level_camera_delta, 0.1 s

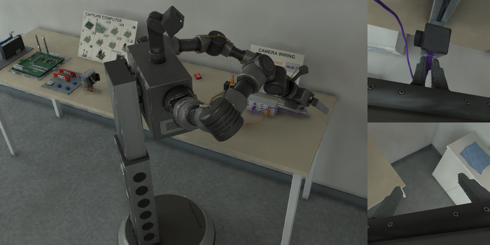R 410 885 1154, 71 69 17, 52 -35 -77, 110. L 540 1257 1729, 75 54 -38, 46 0 89, 12. Base. Camera 1366, -3 63 78, 100 4 0

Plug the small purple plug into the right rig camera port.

R501500501500500500500 L500502500501500502488 B500500500
